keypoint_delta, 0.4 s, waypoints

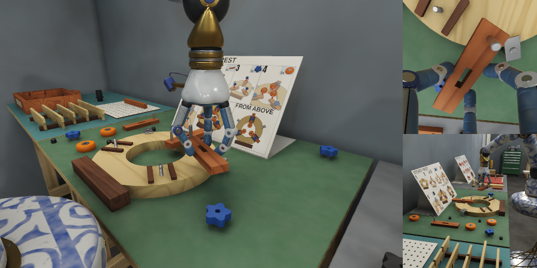R 7 176 398, -1 100 0, 91 1 41, 43, tips 0 -32 147, 24 14 146, -24 14 146. Base. Camera 279, 0 35 94, 100 1 0

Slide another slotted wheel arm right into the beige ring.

R421509525507500510485501486t500505499i499497499m501497499 B500500500
